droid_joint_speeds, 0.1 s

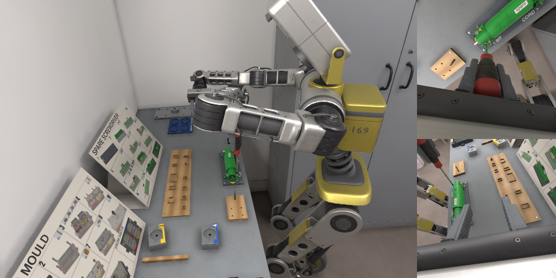R joints 72 33 -61 41 128 -99 -94, 544 -189 193, -21 86 -47, 97 24 0, 50. L joints 107 20 -103 117 -78 77 -119, 322 23 176, 0 1 -100, -55 -83 -1, 29. Torso joints 393. Base. Camera 128 903 758, 28 -81 -52, -96 -29 -7

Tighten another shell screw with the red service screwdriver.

[0.00, 0.01, 0.00, 0.02, 0.00, 0.00, 0.01, 0.54, -0.04, 0.01, 0.05, 0.00, 0.00, 0.04, -1.66, 0.80, -0.002, 0.000, 0.000, 0.00]
